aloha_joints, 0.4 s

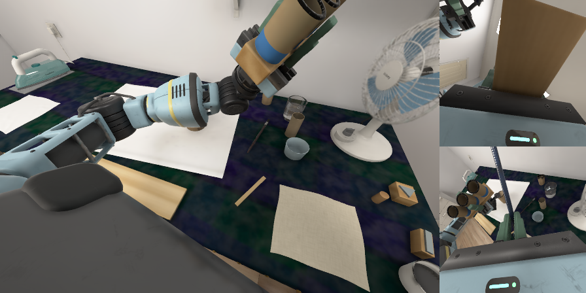R joints 137 47 -70 91 -60 66 3, 568 -135 1205, 32 78 -54, 80 -53 -28, 8. L joints 101 38 -70 101 48 57 -42, 497 74 1200, -12 -54 83, 8 83 55, 50. Torso joints 343. Base. Head 30 49. Camera 203 39 1241, 57 33 -75, 50 -87 0
[1.755, 0.658, -1.222, 1.765, 0.844, 1.002, -0.741, 0.45, 2.395, 0.820, -1.213, 1.586, -1.055, 1.149, 0.045, 0.08, 0.343, 0.000, 0.000, 0.000, 0.525, 0.849]

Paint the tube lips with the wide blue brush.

[1.826, 0.719, -1.261, 1.715, 0.666, 1.050, -0.802, 0.36, 2.489, 0.764, -1.345, 1.629, -1.192, 1.196, 0.413, 0.00, 0.343, 0.000, 0.000, 0.000, 0.523, 0.846]
